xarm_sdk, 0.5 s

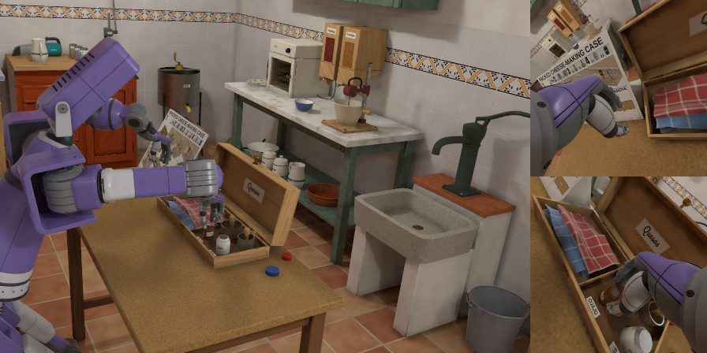R 552 24 82, 0 0 -100, 83 56 0, 44, tips 15 17 125, 24 76 125, 6 76 125, -10 40 66. L 515 393 173, 0 0 -100, -92 -40 0, 36, tips 15 -21 124, 21 -72 126, 4 -72 126, -12 -73 121. Base. Camera -152 -1452 877, 49 80 -35, 86 -50 8
right.set_servo_cartesian([552.4, 24.0, 82.2, 179.8, -0.1, 123.8])
right.set_gripper_position(388)
right.move_thumb(15.0, 17.2, 124.6)
right.move_index(24.1, 76.0, 125.3)
right.move_middle(6.3, 76.1, 125.4)
right.move_ring(-9.8, 40.4, 65.8)
left.set_servo_cartesian([515.0, 392.7, 172.6, -179.8, -0.1, -66.3])
left.set_gripper_position(320)
left.move_thumb(15.2, -21.3, 124.3)
left.move_index(20.8, -72.3, 125.6)
left.move_middle(4.2, -72.5, 125.6)
left.move_ring(-12.2, -72.7, 121.3)
base.move(0.0, 0.0, 0.0)

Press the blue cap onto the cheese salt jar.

right.set_servo_cartesian([559.3, -33.7, 117.9, 180.0, 0.0, 114.3])
right.move_thumb(15.1, 17.3, 124.6)
right.move_index(24.0, 75.3, 125.3)
right.move_middle(6.3, 76.5, 125.2)
right.move_ring(-9.8, 40.4, 65.9)
left.set_servo_cartesian([515.1, 393.0, 172.3, -179.8, -0.1, -66.3])
left.set_gripper_position(316)
left.move_thumb(15.1, -21.0, 124.3)
left.move_index(21.3, -72.1, 125.5)
left.move_ring(-12.7, -72.0, 121.7)
